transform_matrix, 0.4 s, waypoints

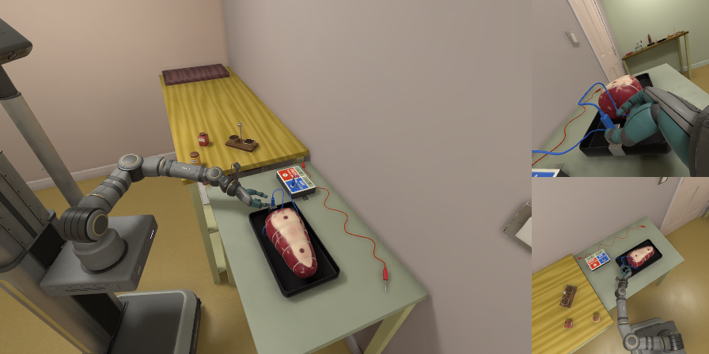R 628 143 85, 93 10 -36, 10 -99 -1, 18, tips 13 18 104, 13 61 105, 5 37 60. Base. Camera 598 -573 772, 3 78 -63, 100 -6 -2
matrix: 0.363 0.102 0.926 0.628 0.024 -0.995 0.101 0.143 0.932 -0.014 -0.363 0.085; gripper: 0.018; thumb: 0.013 0.018 0.104; index: 0.013 0.061 0.105; middle: 0.005 0.037 0.060
base: 0.000 0.000 0.000

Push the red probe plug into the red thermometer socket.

matrix: 0.524 0.422 0.740 0.561 0.235 -0.907 0.350 0.220 0.819 -0.009 -0.574 0.181; index: 0.012 0.061 0.105; middle: 0.005 0.037 0.062
